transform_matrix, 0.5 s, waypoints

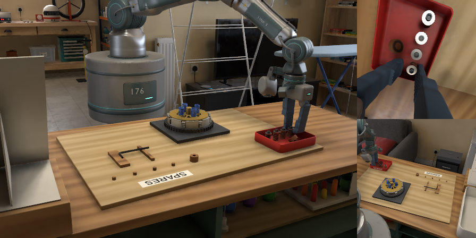R 697 287 45, 0 0 -100, -100 -1 0, 29. Base. Camera 1462 -563 431, -82 47 -32, 49 87 1
matrix: 0.013 -1.000 0.004 0.697 -1.000 -0.013 0.002 0.287 -0.002 -0.004 -1.000 0.045; gripper: 0.029
base: 0.000 0.000 0.000

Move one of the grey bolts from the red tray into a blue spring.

matrix: 0.013 -1.000 0.004 0.697 -1.000 -0.013 0.002 0.287 -0.002 -0.004 -1.000 0.050; gripper: 0.017
